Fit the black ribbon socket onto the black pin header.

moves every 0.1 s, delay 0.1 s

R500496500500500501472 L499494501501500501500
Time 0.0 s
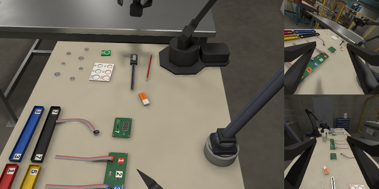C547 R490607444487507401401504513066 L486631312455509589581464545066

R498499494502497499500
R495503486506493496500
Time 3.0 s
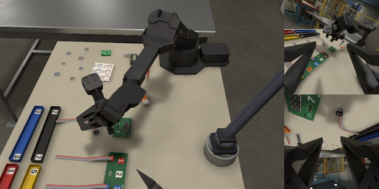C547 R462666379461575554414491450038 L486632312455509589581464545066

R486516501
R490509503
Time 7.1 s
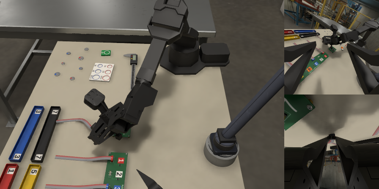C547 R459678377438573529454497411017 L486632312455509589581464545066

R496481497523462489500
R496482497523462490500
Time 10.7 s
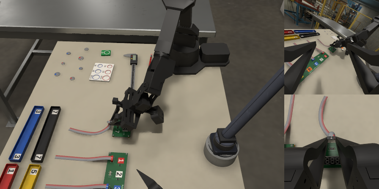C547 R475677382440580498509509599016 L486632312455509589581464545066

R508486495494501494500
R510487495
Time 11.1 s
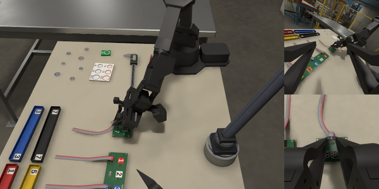C547 R478678381446584497511510599016 L486632312455509589581464545066

R509501496499499500500
R505503497499500500500
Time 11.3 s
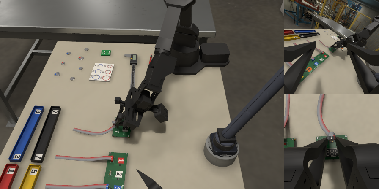C547 R479678381446584497511510599016 L486632312455509589581464545066

R502503498
R501503499500500500500
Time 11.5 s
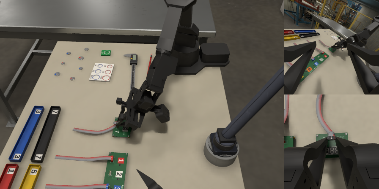C547 R480679381447584497511511599016 L486632312455509589581464545066

hold
hold
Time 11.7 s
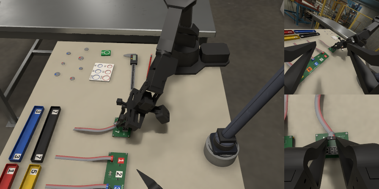C547 R480679381446584497511511599016 L486632312455509589581464545066

R502505501501500499500
R503510504502501498500
R505514506503501497500
R506518508504501497500
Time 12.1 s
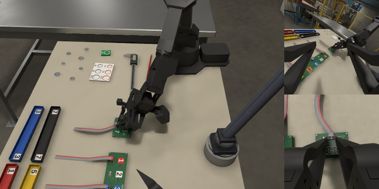C547 R480680381446584497511510599016 L486632312455509589581464545066

R507521510504501496500
R508523511505501496500
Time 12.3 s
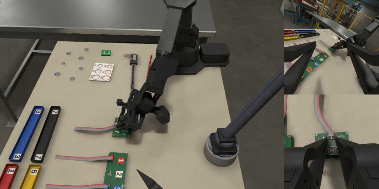C547 R480680381446584497511510599016 L486632312455509589581464545066

R508525512
R508525513505502495500
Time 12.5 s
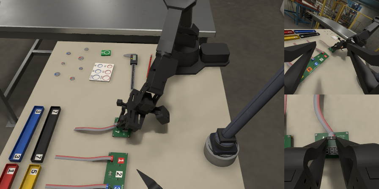C547 R480680381447584497510510599016 L486632312455509589581464545066

hold
R508524513
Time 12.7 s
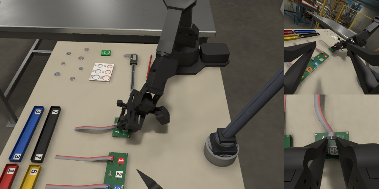C547 R480681381447585497510510599016 L486632312455509589581464545066

hold
hold
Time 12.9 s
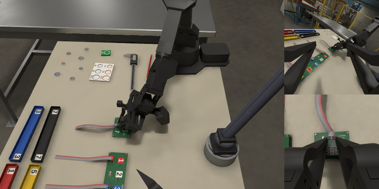C547 R480681381446584497510510599016 L486632312455509589581464545066

R505511507503502498500
R503501501500501500500
R501492498498501501500
R500485496496501501500
R499483495496500502500
R499482494
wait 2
R499486495497500502516
R499489496
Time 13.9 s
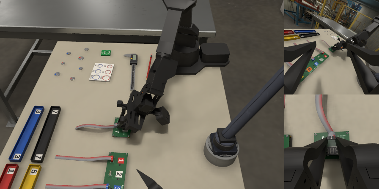C547 R480681381446584497510510599016 L486632312455509589581464545066

R499490496497501501500
hold
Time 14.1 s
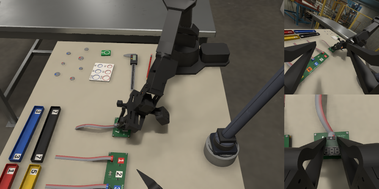C547 R480681381446584498511510599032 L486632312455509589581464545066

R500491496498500501500
hold
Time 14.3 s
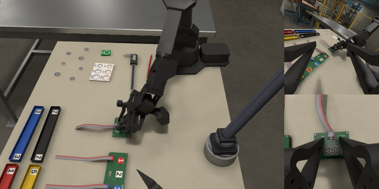C547 R480681382446584498511509599032 L486632312455509589581464545066

hold
R502479493497499501500
R506466491496499502500
R511448491
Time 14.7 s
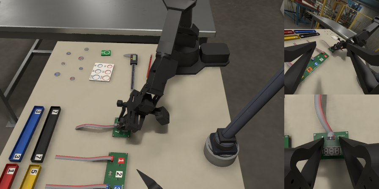C547 R480681382446584499511509599032 L486632312455509589581464545066

R515433491
R517432493
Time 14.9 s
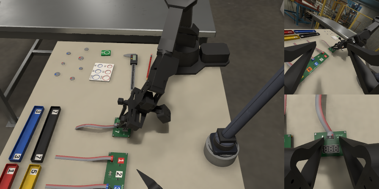C547 R482675382446584498511509599032 L486632312455509589581464545066

R516438495495499501500
R513449495
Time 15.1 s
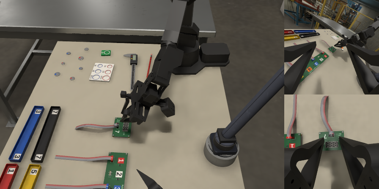C547 R484666381446584498511509599032 L486632312455509589581464545066

R510459495
R506470495
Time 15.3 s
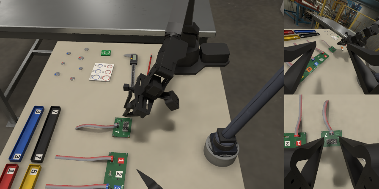C547 R486661382446584497510510599032 L486632312455509589581464545066

R503477495
hold
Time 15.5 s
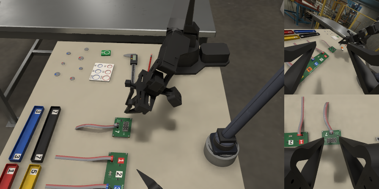C547 R487658382446584497511510599032 L486632312455509589581464545066

hold
hold
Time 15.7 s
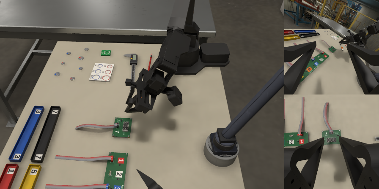C547 R487658382446584498511510599032 L486632312455509589581464545066

hold
hold
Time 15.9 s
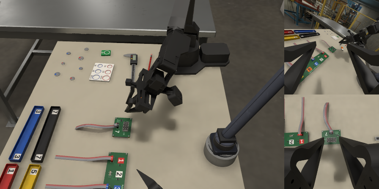C547 R487658382446584498511510599032 L486632312455509589581464545066

hold
hold
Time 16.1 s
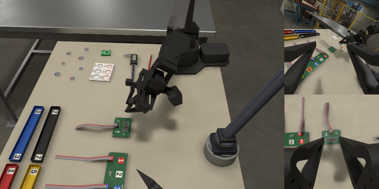C547 R487658382446584498511510599032 L486632312455509589581464545066

hold
hold
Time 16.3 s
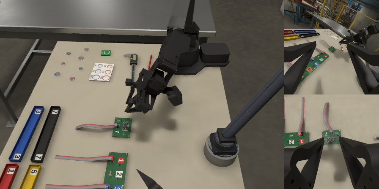C547 R487658382446584497511510599032 L486632312455509589581464545066

done
